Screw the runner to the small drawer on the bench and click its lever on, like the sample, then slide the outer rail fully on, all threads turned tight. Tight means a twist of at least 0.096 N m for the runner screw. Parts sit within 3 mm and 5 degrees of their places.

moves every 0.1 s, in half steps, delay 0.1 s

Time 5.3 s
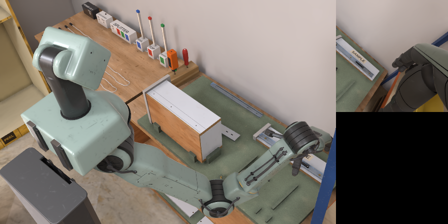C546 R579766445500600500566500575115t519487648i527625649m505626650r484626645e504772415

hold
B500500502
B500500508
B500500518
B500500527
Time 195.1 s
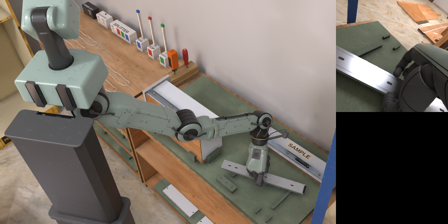C546 R557862492518598498455506411023t522528629i523586631m508554575r486551568e483770495

R500516500
R498508500
hold
R498500500
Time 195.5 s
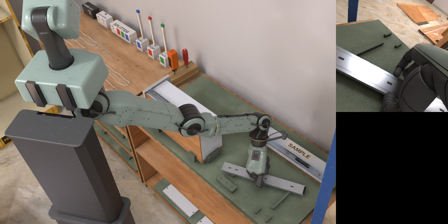C546 R557864492518598497455505411023t522528629i523586631m508554575r486551568e485767496

hold
hold
R500502500t501510497i501490497
Rt501500500i500499500
Rt500499500i500501500
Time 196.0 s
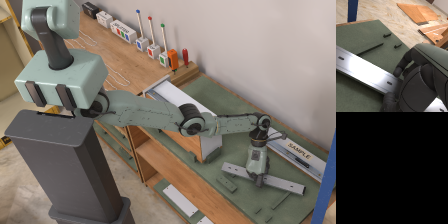C546 R557864492518598497455505411024t522527629i523586631m508554575r486551568e486767496

R500502500t500499500
Rt500499500i500501500
Rt500498500i500501500
Rt499494502i499505501m500500501r500500501
Rt497492506i498508505m500499506r500498506
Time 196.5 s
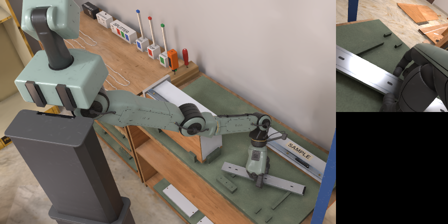C546 R557864492518598497455505411027t522525629i522588631m508554575r486551568e486766496

Rt498495505i498505505m500499507r500499506
Rm500500507r500499507
R500492500m500500507r500499506
R500478500i500499500m500499506r500499505
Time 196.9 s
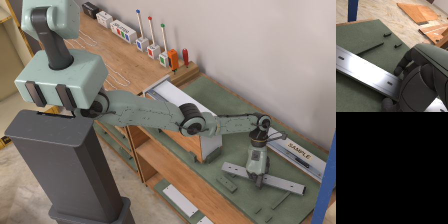C546 R557864492518598497455505411036t520519635i520594637m508553584r486550575e485767496

R500464500m500499504
R500454500m500500502
R500454500
R500464500
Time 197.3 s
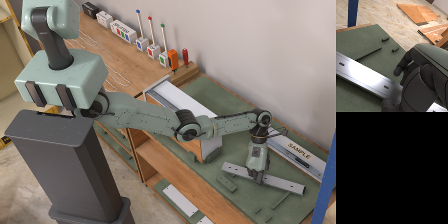C546 R557854492518598497455506411035t520519635i520593636m508553589r486549579e480774494

R500478500
hold
hold
hold
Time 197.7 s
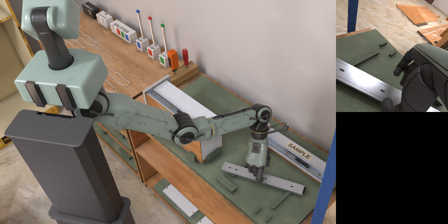C546 R557852492518598497455505411035t520519635i520593636m508553589r486549579e479775494

hold
Rt501499501i500501501m500500501
Rt501494507i501508508m499501514
Rt503484513i503520513m498517541
Rt499475511i507526510m499543554
Rt496477504i508516504m501567540
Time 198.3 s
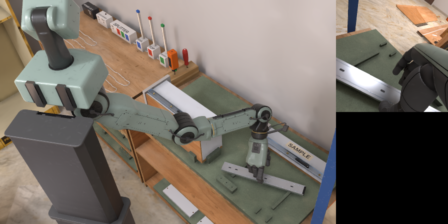C546 R558852492518598497455505411060t522507646i522611649m506561622r486549579e479775494

Rt501485500i507505501m502547518
Rt500493499i504504499m502529502
Rt500498500m501512499
Rm500507499
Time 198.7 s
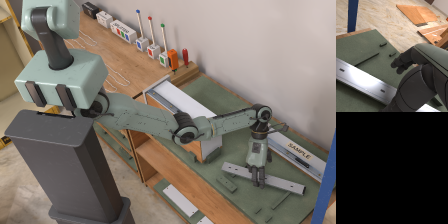C546 R558852492518598497455505411115t520487647i531625649m508624650r486549579e479775494

hold
hold
R500498500500490500500t500503501i500494501m500496500
R500498498500480500500t500507501i500490501m500493500
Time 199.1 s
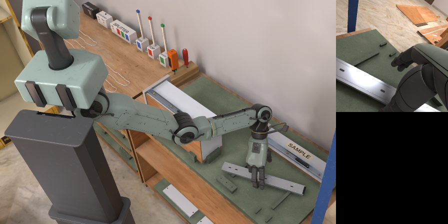C546 R558851492518598497458505409115t520488648i531623650m508625650r486549579e478776493

R498500498498470502500t500509501i500489500m500490500
R500500498498458502500t500510500i500490500m500490500
R500500498497446503500t499510500i500490500m500490500
R500500498497436503500t499510500i500490500m500490500
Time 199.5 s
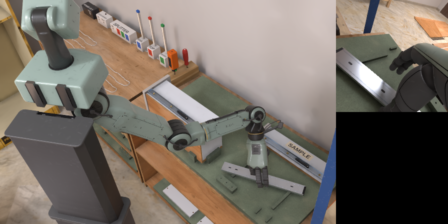C546 R558851491516599501488503401090t520501649i531608650m508612650r486549579e468784490

R502500498498428502500t500510500i500490500m500490500
R502500498498424502500t500510500i500495500m500495500
R502500498497424503500t500504500i500497500m500495500
R503500497497426503500t500503500m500496500
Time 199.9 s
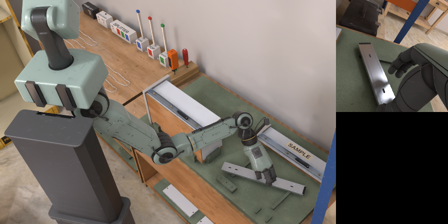C546 R558851491510599507543502410070t519512649i531600650m508603650r486549579e454793484

R505500497498430502500t500503500i500497500m500497500
R504500499498434502500t500499500i500499500
R502500500498436502500t500500499i500501500
R502500498498438500500t500501500i500501500m500499500
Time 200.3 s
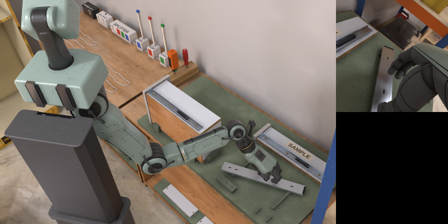C546 R559851491504600508582502443067t519512649i531598650m508600650r486549579e446797477

R502500498498440500500t500501500
R502500500498440498500
R502500500498442498500
R502500498498444498500
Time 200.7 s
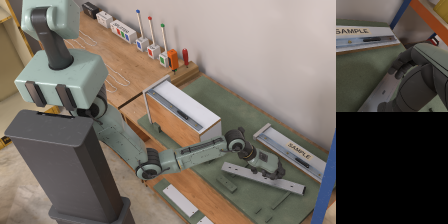C546 R559851491501600507599500485066t519513649i531599650m508599650r486549579e443799473

R502500498498446498500
R500500498498444498500
R502500500498444498500
R502500500498444498500
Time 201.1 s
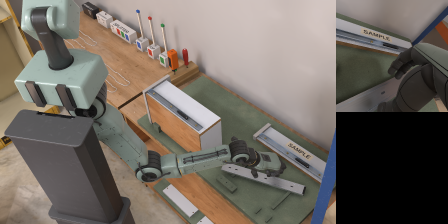C546 R559851491500600506596498527066t519513649i531599650m508599650r486549579e445798470

R502500500498442498500
R502500498498440498500
R502500498498438498500
R500500498497438497500
